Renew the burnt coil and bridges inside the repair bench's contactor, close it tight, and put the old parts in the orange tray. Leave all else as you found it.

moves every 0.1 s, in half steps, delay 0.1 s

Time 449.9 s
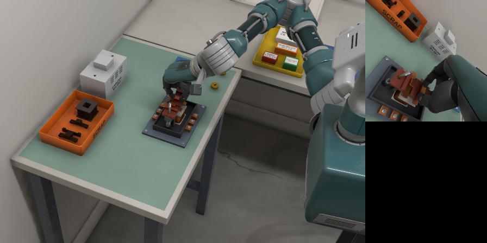C545 R512720495506598517408499540004t515534624i515561626m506545565r490542558l479541553e586669540

hold
hold
Rt500502499i501497499
R502500499t500499500i500499500
Ri500501500
Rt500499500i499502500
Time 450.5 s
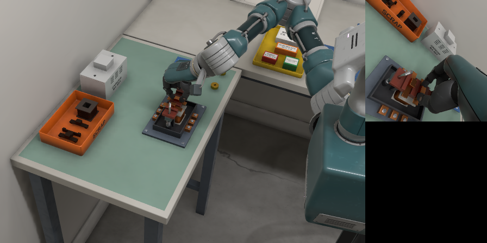C545 R512720495506598517408499540005t515533624i516561626m506545565r490542558l479541553e587669540

Rt500498500i500503500
R500500498t500497500i500503500
Rt500493500i500507500m500499503r500500502l500500502
Ri499506500m500498504l500498503
Rm500500503l501498503
Ri500501500m500500502r500500502l501498503
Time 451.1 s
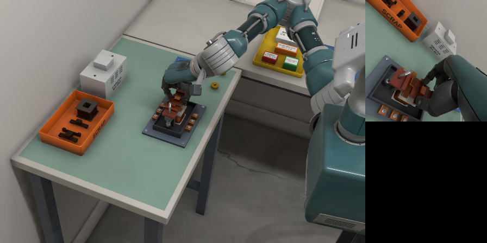C545 R512720495506598517408499540015t515526624i515569626m506543569r490542560l478539555e587669540

Ri500499500m500500502l500500502
Rm500500502r500500502l500500502
R502484499500506500500m500500502r500500502
R503460503500516500500m500500502r500500502l500500501
R510444517500528500500m500500502l500501501
R519446541500538500500m500500502r500499501
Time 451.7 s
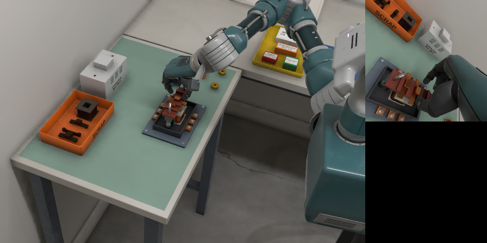C545 R512715496507598516412499547016t515525624i515569626m506543572r490542564l478538559e586667540

R529462568500548500500m500500502r500499501e531498507
R535486588500556500500r500499501e540508511
R538508595500558500500r500499501e542522514
R540522595500558498500e540528513
R540532593500558498500e537528510
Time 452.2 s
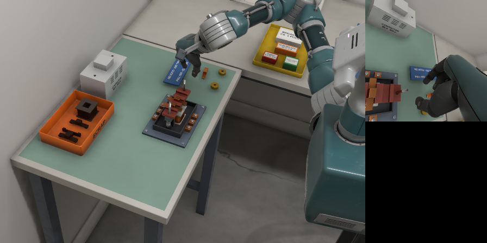C545 R521711516514599510442500582016t515525624i515569626m507543574r490540565l478539559e593668542

R539538591500560498500
R537544589500560498500
R536550586500558498500
R533554579500556498500
R531558571502554499500
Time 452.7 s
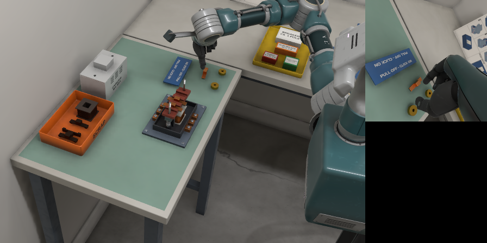C545 R531722540519598501492501600016t515525624i515569626m507543574r490540566l478539559e601675544

R524554555502546499500
R515544534502534500500
R507528514500520500500
R503512503
hold
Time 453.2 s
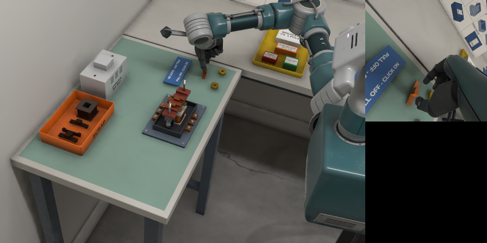C545 R535734551519598495524500597016t515525624i515569626m507543574r490540566l478539559e602679544

hold
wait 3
R499496496
hold
hold
hold
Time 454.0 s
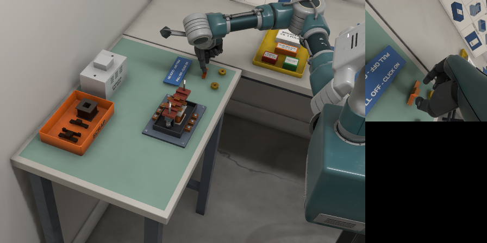C545 R535733550519598495524500597016t515525624i515569626m507543574r490540566l478539559e601679544

R502510499
R504522499
R502526499e500500500
R500520498e498496500
R500510498
hold
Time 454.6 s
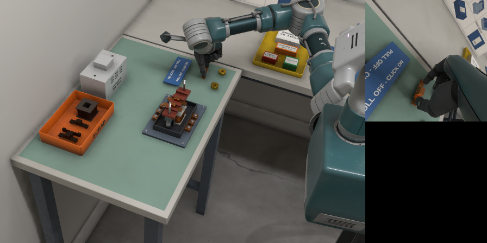C545 R535738551519598495524500597016t515525624i515569626m507543574r490540566l478539559e601679544

hold
R503498497t500504500i500494500
R503496497
Rt500504500i501494500
Rt500503500i501494500
Rt500503500i501494500
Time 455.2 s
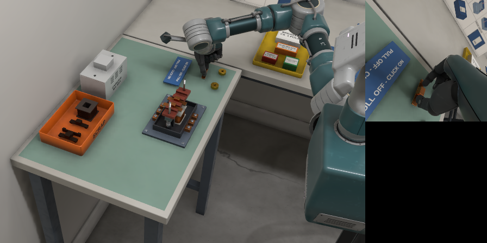C545 R535738551519598495524500597009t515529624i515563626m507543574r490540566l478539559e601679544

Rt499503500i500494500
Rt500504500i500497500
Rt500503499i500495498
Rt501508498i502491497m500500497r500500498l501500498
Rt501512496i502487495r500500497
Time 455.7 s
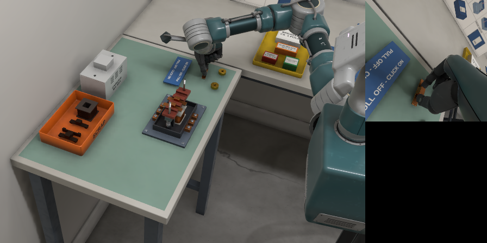C545 R535738550519598495524500597005t515531625i516559626m507543574r490540566l478539559e601679544

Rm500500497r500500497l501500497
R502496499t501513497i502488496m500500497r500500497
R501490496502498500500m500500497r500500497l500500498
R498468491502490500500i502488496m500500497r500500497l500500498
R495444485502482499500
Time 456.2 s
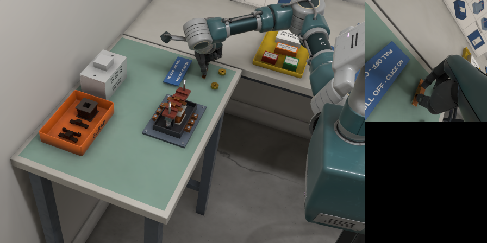C545 R535737550519598496523500597004t515532624i516558626m507543569r490540561l479539556e601679544

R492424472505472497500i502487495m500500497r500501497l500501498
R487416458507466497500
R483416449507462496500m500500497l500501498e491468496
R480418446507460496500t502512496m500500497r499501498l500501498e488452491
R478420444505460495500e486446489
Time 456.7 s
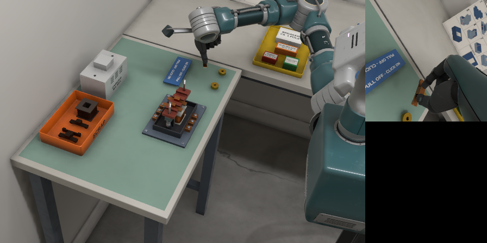C545 R532719543521598505498495600001t515533624i516555625m507544566r490541558l479541553e601675544

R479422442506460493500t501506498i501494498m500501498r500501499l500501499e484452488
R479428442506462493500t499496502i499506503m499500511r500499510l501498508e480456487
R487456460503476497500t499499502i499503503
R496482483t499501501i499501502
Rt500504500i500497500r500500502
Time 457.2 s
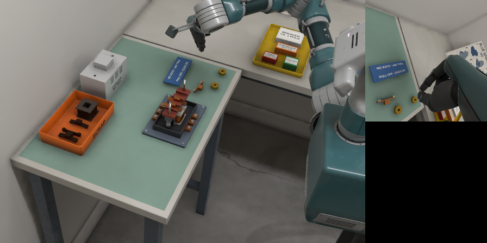C545 R526701530522596517466492594000t515536624i517553626m506543572r490540564l479539558e596662541

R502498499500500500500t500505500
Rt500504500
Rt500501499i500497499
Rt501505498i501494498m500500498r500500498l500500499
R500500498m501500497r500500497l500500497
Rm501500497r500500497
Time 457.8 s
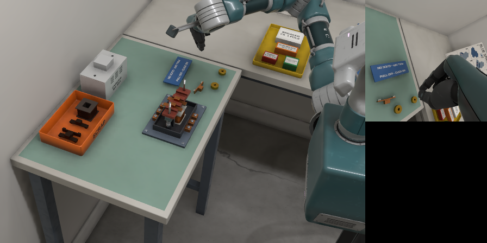C545 R526701530522596517465492593000t515539624i517551625m506544574r490540565l479539559e596662541

Rm500500497r500500498
R507514497504510509500t500502499i500498499m500500499
R511532496507526522500t500494500i499508501m500500501r500500501l500500501e507508504
R517556498510542535500t500487500i498516500m500500503r500500502l500500502e509510504
R519572496510552545500t500486501i498517500m500500503e505516505
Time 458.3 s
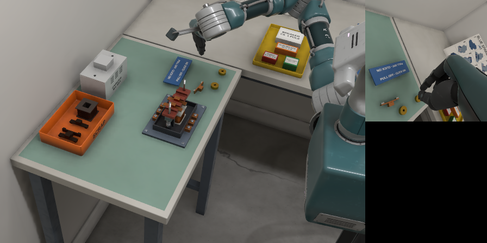C545 R527705530514597518478486597000t515537624i516554626m506544571r490540563l479539557e597663541

R521582497504556552500r500500502l500500502e506528508
R523582499501558558500t500496500i500505500
R523580499497554557500
R521576499492548554500
R515562497490538545500
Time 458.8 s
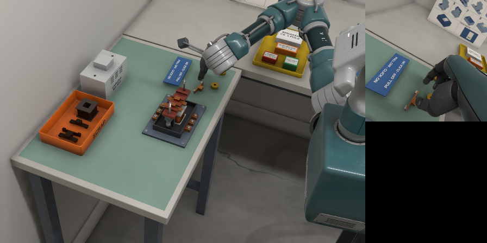C545 R532727530477595522534486593016t515525624i515569626m506544574r490540566l478539559e598671543

R511544498492526535500
R507524497495514521500
R505508497498506508500
hold
R499498498
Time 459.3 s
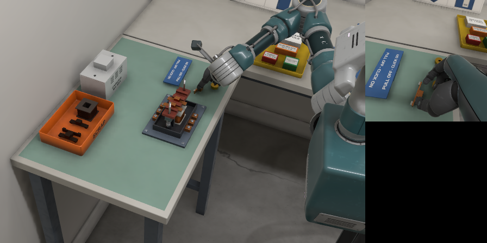C545 R533735530461589523551500586016t515525624i515569626m506544574r490540566l478539560e602677544

hold
R502508499
R504518499
R502524499e503518503
R500522498
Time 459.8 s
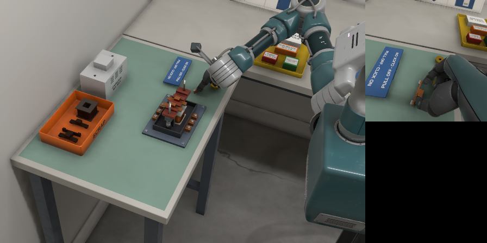C545 R533738530461589523551500586016t515525624i515569626m506544574r490540566l478539560e602677544

R500514498
R500504498
hold
hold
R502498499t500504500i500496500
Rt500505500i500495500
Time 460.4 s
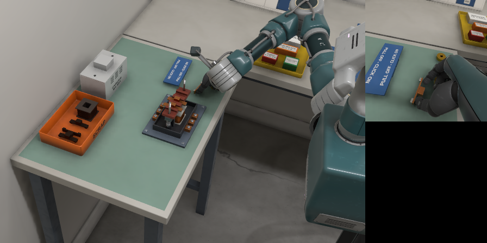C545 R533740530461589523551500586016t515525624i515569625m506544574r490540566l478539560e601679544

R502496499i500495500
Rt499504500i500494500
Rt499504500i500494500
Rt500504500i501494500
Rt501500500i500497500
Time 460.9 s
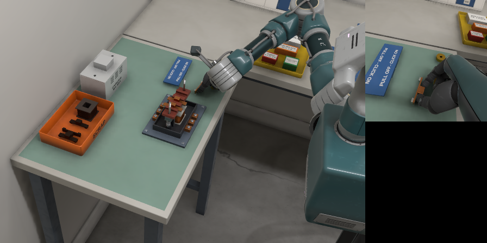C545 R533740530461589523551500586006t515531624i515561626m506544574r490540566l478539560e602679544

Rt501504499i501494498
Rt501509497i502490496m500500497r500500498l501500497
Rt501513496i502489496r500500497
Rm500500497r500500497
Rt501513496i502489496m500500497r500500497l501501497
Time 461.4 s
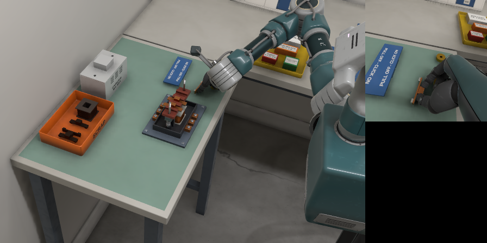C545 R533740530461589523551500586004t515532624i516558625m507544572r490540564l479539557e602679544

R503492497500498500500m500500497r500500497
R500480498499498496500m500500497l500500498
R500468500496498489500i501488496m500500497r500500497l500500498
R498470508492498480500
R497476514488498471500m500500497r500501497l500501498
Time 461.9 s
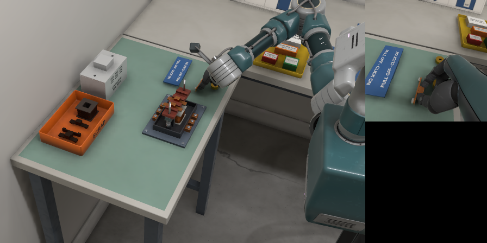C545 R533736530464591521550499587003t515533624i517559625m507544567r490540560l479540554e602679544

R496482519485496466500
R495486521484496463500m500500497l500501499
R495490521485496466500m500501498r500501499l500501499
R495492521485496466500
R497496524485496466500
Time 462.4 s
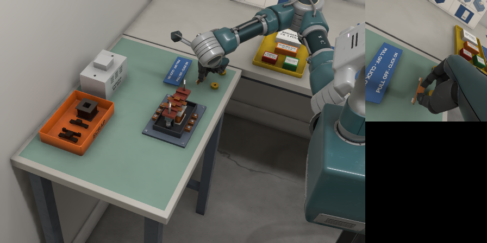C545 R533733535492599508546497589004t515533624i516559625m507544563r490541557l478541552e598675544

R497496524485496466500r499502499e471482493
R497498524485496466500e467474490
R495498523485496466500e462472487
R495502523483496465500e460478487
R497502524483496467500e455478483
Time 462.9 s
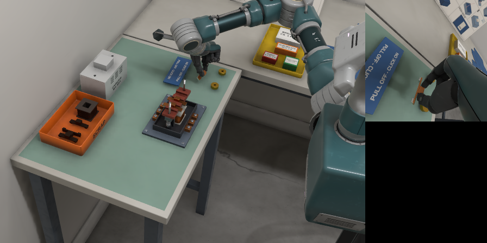C545 R533732542524597493542496591004t515533624i516559625m507545563r490543556l478542551e590670541

R497504524483496467500e451478481
R497506522485498468500e446482477
R497510520485498466500e442492476
R497512520483498467500e440496474
R497514514484498470500e442504474
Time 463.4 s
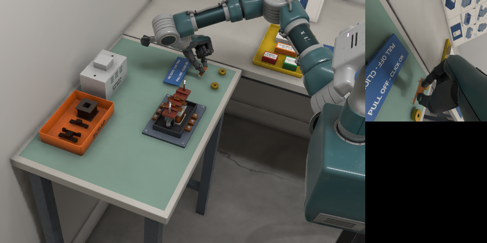C545 R533733548552583480539498592004t515533624i516559625m507545563r490543556l478542551e576665536

R498514508489498477500e450506476
R500520502493498486500e467510484
R502520500497498493500
R502514499
R502504499
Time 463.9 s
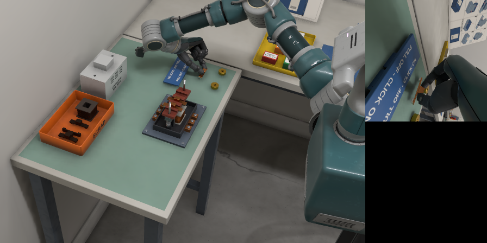C545 R532738550567570473537501593004t515533624i516559625m507545563r490543556l478542551e566666532

hold
hold
Rt500506498i501494498
Rt500501500i500500501
Rt500499500i500501500
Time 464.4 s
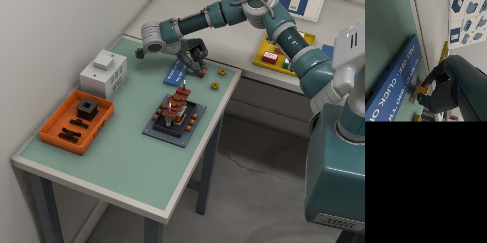C545 R532738550567570473537500593004t515532624i516559625m507545563r490543556l478542551e566667532

Rt500499500i500501500
Rt500498500i500502499
Rt500497500i499503500
Rt500493500i499508500m500498503r500499504l501498502
Rt500495500m500498505l501497503
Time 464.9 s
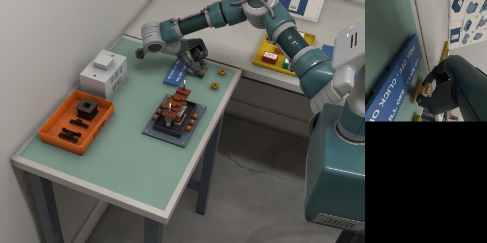C545 R533739550567570473537500593009t515530624i515562626m507545563r490543556l478542551e566667532

Rm500499508r500498507l500498505
hold
Rm499500504r500501503l501500503
Rm499500502r500500502l501500502
Rm500500502r500500502
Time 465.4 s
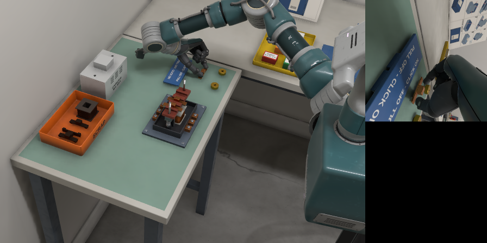C545 R533738550567570473537500593016t515525624i515569626m506543572r490541563l479539557e566667532

Rm500500502r500499502l500500502
R502492499500500502500m500501502
R503480497502500509500
R503474497507502516500
R505480497511502525500
R507488497513500532500
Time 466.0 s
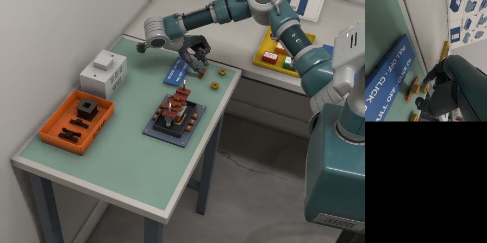C545 R533735550561575475538500593017t515524624i515569626m506544574r490541566l479539559e569665533

R507490496513500534500
R507488496513500534500e562510527
R507490497515500534500
R507490497513500532500
R507492496512500529500
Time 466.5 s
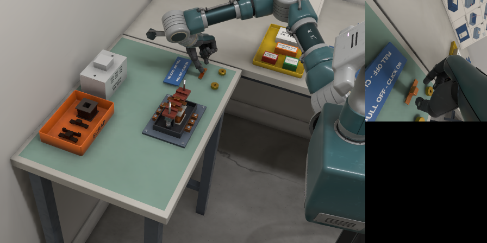C545 R533734550535593486537500593017t515524624i515569626m506544574r490541566l479539559e585665539

R505494495511500525500e546524515
R505498497508500520500
R505500497506500512500
hold
hold
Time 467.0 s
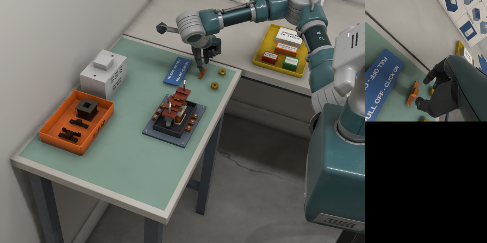C545 R533733550518598493537500593017t515524624i515569626m506544574r490541566l479539559e596669542

R500498498
hold
R502506499
R502518499
R502524499
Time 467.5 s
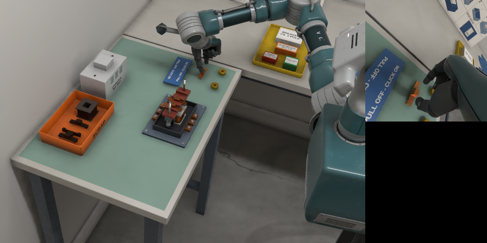C545 R533734550518598493537500593017t515524624i515569626m506544574r490541566l479539559e596669542

R502524499500500502500
R502518499
hold
R501502496
hold
hold
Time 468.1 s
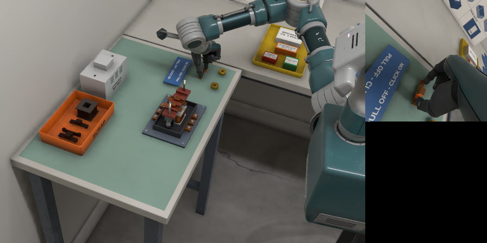C545 R533738550517598493537500593017t515524624i515569626m506544574r490541566l479539559e596671543

R500500498t500505500i501493500
R501498496
R501498496i501493499
Rt500504500i501493499
Rt500504500
Rt500504500i500496500
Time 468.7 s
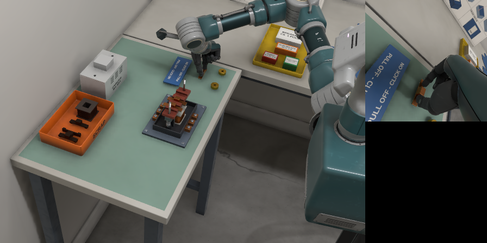C545 R533738550517598493537500593008t515530624i516561625m506544574r490541566l479539559e596671543

Rt500501500i500499500
Rt500505498i500495498m500500499r500500499l500500499
R500498498t501510497i501491497m500500497r500500497l501500497
Rt501512496i502490496
Ri502489497m500500497r500500497l501501497
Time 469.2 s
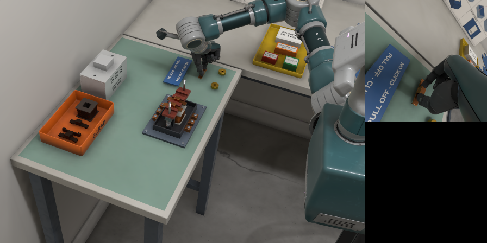C545 R533738550517598493537500593004t515532624i516559625m506544572r490541564l479539557e596671543

R502496499m500500497r500500497l501501498
R501488496500498500500m500500497l500501498
R498466491502490499500i501489496m500500497r500500497l500500498
R496440483504478499500
R491418467505466497500t501511497m500500497r500501497l500501498
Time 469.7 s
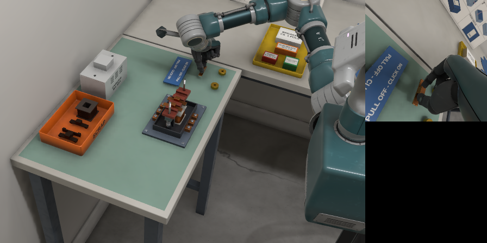C545 R533734549518598495532499595004t515532624i516558625m506544568r490540560l479540554e596670542

R486408452507456496500
R479404442508450494500
R477408437508450494500m500500497r500501498l500501499e493458488
R478410435506450493500e491454486
R479412431506450493500e490456483
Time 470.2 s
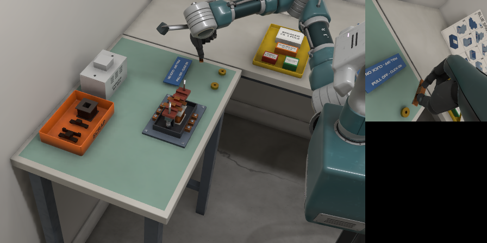C545 R528710537522597509491493599004t515532624i516558625m506544564r490542557l478541552e596663541

R476418427506452493500e484454480
R473424422506452491500
R470434415504452491500
R470452409504452491500
R471486413504454491500
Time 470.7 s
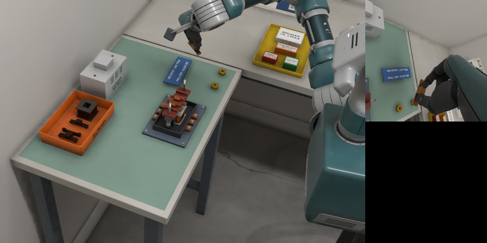C545 R520690517523595523448491585004t515532624i516558625m507544563r490542556l478542551e591650535

R472522424504458491500e468482480
R479562442502456490500e475504494
R487588458503454488500e482524508
R494600474503454488500e490538518
R497596485503458488500e496542519
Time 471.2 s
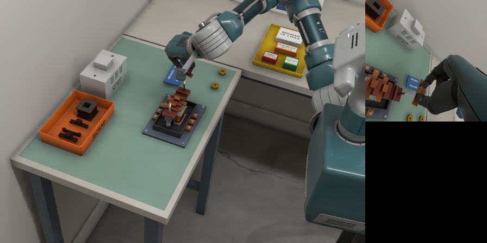C545 R514703502520591536418496557004t515532624i516558625m507544563r490542556l478542551e582647531

R500576492502470492500e498536516
R503552495501482496500
R503526497500492498500
hold
hold
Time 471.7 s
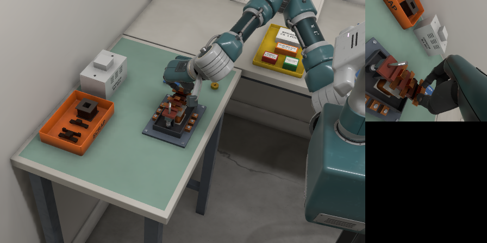C545 R514718501517590541408500539004t515532624i516558625m507544563r490542556l478542551e581654534

hold
R500500500495498505500
R501502502491496510500
R501504502
R502504499497500503500
R499504494
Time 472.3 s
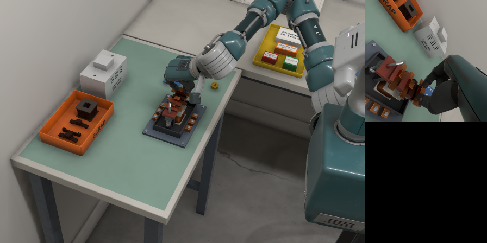C545 R514719502513592537407497538004t515532624i516558625m507544563r490542556l478542551e584657536

R500502492498500500500
R501500496487498505500
R503500505475500511500
R508502510468500513500
R506504510468500513500
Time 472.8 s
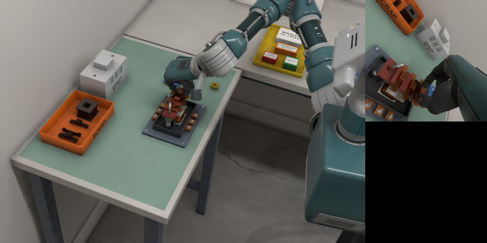C545 R513719501509596528407498538004t515532624i516558625m507544563r490542556l478542551e589660539

R505502505480500508500
hold
hold
hold
Rt501509498i501491497m500501499r500501500
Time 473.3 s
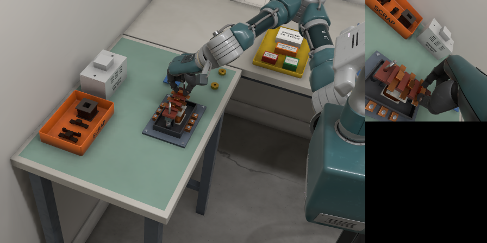C545 R514720502503599513408498538004t515532624i516558625m507544563r490542556l478542551e597667542

R500502498t501504499i501496499m500501500
Rt500499500i500501500m500499500r500499500
Rt500499500i500501500m500499501r500499500
Rt500498500i499502500
R502502499t500498500i499502500
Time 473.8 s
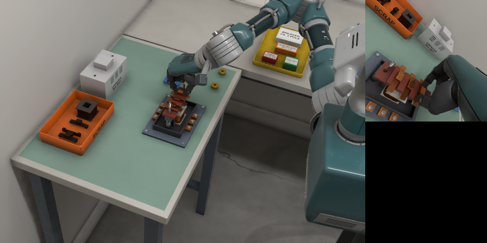C545 R514720502503599513408498538006t514531624i516559625m507544563r490542556l478542551e597667542

Rt500495500i499505500
Rt501487501i500514500m500501503r500498503l500498504
Rt501479500i500522499m500499504r500499506l500499503
Rt501477500i500519500m500497506l501498504
Rt500488500i500510500m500499507r500500503l501499504
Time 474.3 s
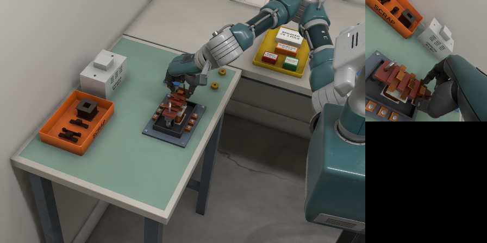C545 R514720502504599513408498538025t515519624i515573625m507544566r490540559l478540554e597667542

Rt500498500m500501506r500500502l501499504
Rt500503500r500500502l500500503
Rt500503500r500500502
R500496498r500500502l500500501
R496478501500500502500r500500502
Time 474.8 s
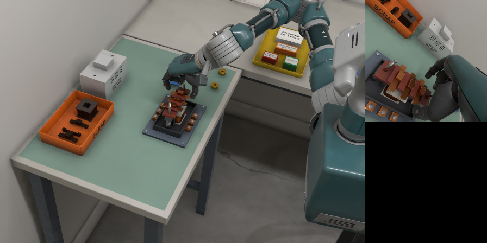C545 R514720502504599513408498538039t515510624i515583625m507544574r490540564l479539559e597667542

R487454505498500501500e507484497
R459444519496500501500
R428446535496500501500
R408460544494500501500
R399470546493500503500e453478483
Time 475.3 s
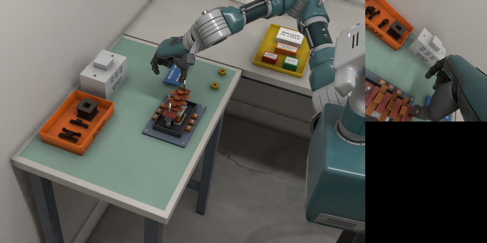C545 R503709508503599510408499538038t515510624i515583625m507544574r490540566l479539559e595663541

R397482548495500503500e447482482
R396488550495500503500e437486477
R398498550493500503500e434496476
R398504550493500503500e430502474
R400514549495500503500e427510471
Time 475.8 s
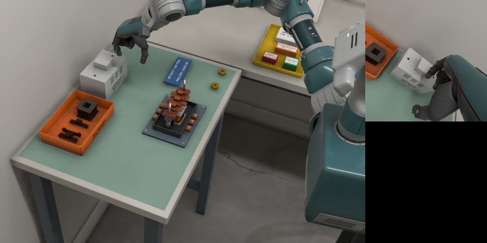C545 R475706521502600504408500538038t515510624i515583625m507544574r490540566l479539559e579658535

R408522544495500503500
R431530533
R458534521497500503500
R482522508
hold
